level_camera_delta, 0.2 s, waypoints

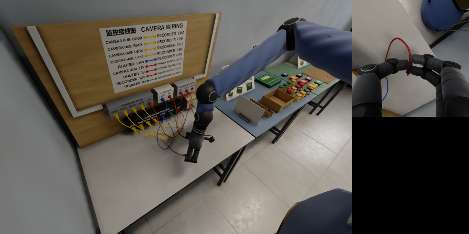R 112 694 457, -12 99 -11, -13 -13 -98, 1, tips 0 -13 159, 15 9 160, -15 11 161. Base. Camera 822, 4 68 74, 100 -6 0

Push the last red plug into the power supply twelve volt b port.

R536453609497522500499t500520486i500486491m500482490 B500500500
